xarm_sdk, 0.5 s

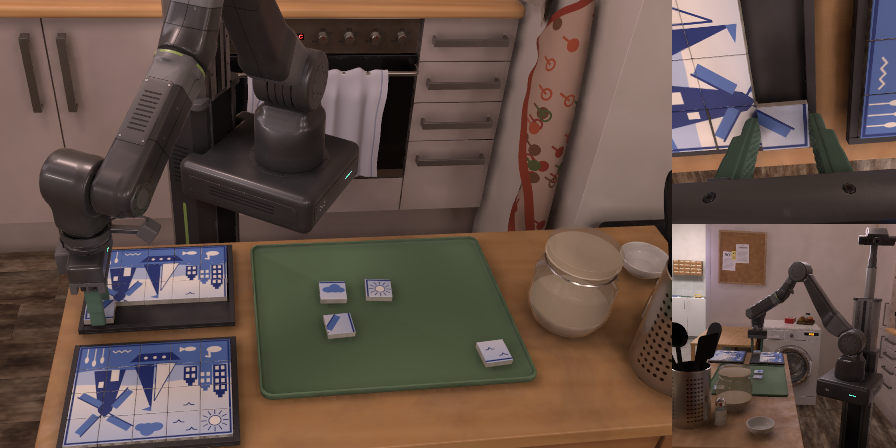R 37 -574 32, 0 0 -100, 54 -84 0, 41. Base. Camera 659 -1194 825, -30 74 -60, 91 41 6
arm.set_servo_cartesian([37.3, -573.6, 31.9, -180.0, 0.0, 32.4])
arm.set_gripper_position(318)
base.move(0.0, 0.0, 0.0)

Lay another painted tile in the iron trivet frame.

arm.set_servo_cartesian([35.7, -574.0, 27.3, -173.6, 0.1, 32.4])
arm.set_gripper_position(418)
base.move(-0.1, -0.1, 0.0)
